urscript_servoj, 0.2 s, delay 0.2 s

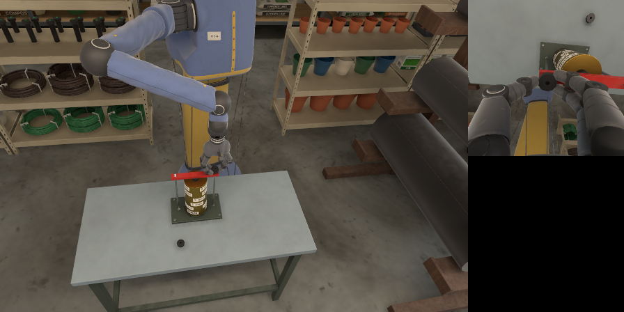R joints 102 42 -113 111 -73 3 -102, 706 -232 307, -1 0 -100, -18 -98 0, 24, tips 0 -24 176, 15 23 177, -15 23 177. Torso joints 932. Base. Camera 1536 -563 1345, -61 31 -73, 37 92 8
servoj([1.7732, 0.7347, -1.9679, 1.9400, -1.2789, 0.0486, -1.7792])
rq_move(215)
set_thumb([0.000, -0.024, 0.176])
set_index([0.015, 0.023, 0.177])
set_middle([-0.015, 0.023, 0.177])
set_torso([0.932])
set_base([0.000, 0.000, 0.0000])

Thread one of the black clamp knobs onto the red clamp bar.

servoj([1.7335, 0.7495, -1.9097, 1.9328, -1.3172, 0.0319, -1.0013])
rq_move(239)
set_thumb([0.000, 0.000, 0.166])
set_index([0.015, 0.004, 0.170])
set_middle([-0.015, 0.004, 0.171])
set_torso([0.931])
set_base([0.000, 0.000, 0.0004])
